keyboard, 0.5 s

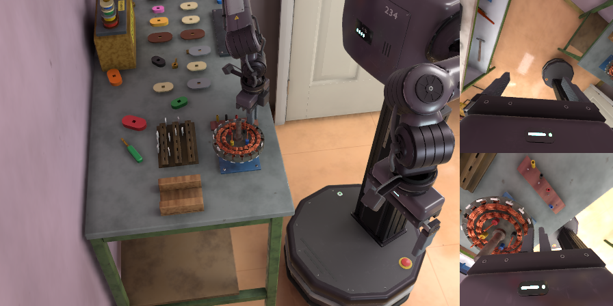R 37 1171 1127, -1 100 0, 53 0 85, 10. L 259 801 514, 0 100 0, -53 0 85, 110. Base. Camera 1269, -2 76 65, 100 3 0

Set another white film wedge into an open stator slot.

R> a35 r29 w4 e11
